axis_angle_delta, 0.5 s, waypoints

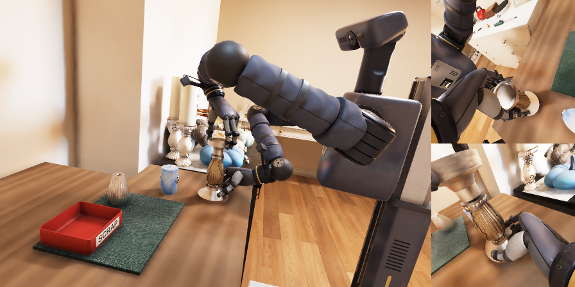R 428 124 28, 53 64 -56, 77 -63 1, 41, tips 18 9 125, 17 85 126, 6 44 66, -10 42 59, -21 40 54. L 434 129 194, 0 -1 -100, 90 -44 1, 77, tips 15 0 125, 23 -93 126, 7 -93 125, -10 -41 65, -21 -39 59. Camera 154 874 397, 35 -90 -26, -91 -39 11

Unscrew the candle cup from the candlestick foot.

right position: 0.0 0.0 -0.5; rotation: -0.31 0.95 0.02 0.7; gripper: 2.6; thumb: -0.3 0.6 0.0; index: -0.2 -0.7 0.0; middle: 0.0 0.0 0.0; ring: 0.0 0.0 -0.1; little: 0.0 0.0 0.0
left position: 0.1 0.1 -0.1; rotation: 0.01 0.01 -1.00 21.8; gripper: 6.5; thumb: 0.0 -0.6 0.0; index: 0.0 0.5 0.0; middle: -0.1 0.4 0.0; ring: 0.0 0.1 0.1; little: 0.0 0.0 -0.1
